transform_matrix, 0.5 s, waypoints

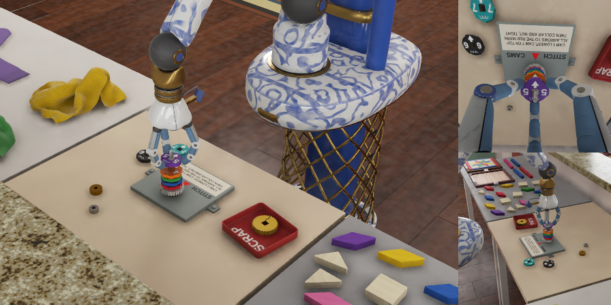R 523 8 108, 1 0 -100, 47 88 1, 43, tips 0 -29 146, 26 14 146, -26 15 146. Base. Camera 1387 925 980, -62 -54 -56, -66 75 2
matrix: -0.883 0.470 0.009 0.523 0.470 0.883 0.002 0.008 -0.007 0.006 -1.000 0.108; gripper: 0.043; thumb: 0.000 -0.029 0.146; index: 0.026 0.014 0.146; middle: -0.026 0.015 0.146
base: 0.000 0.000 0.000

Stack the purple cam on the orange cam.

matrix: -0.883 0.470 0.010 0.522 0.470 0.883 0.002 0.007 -0.008 0.007 -1.000 0.089; gripper: 0.053; thumb: 0.000 -0.035 0.146; index: 0.031 0.017 0.146; middle: -0.031 0.018 0.146
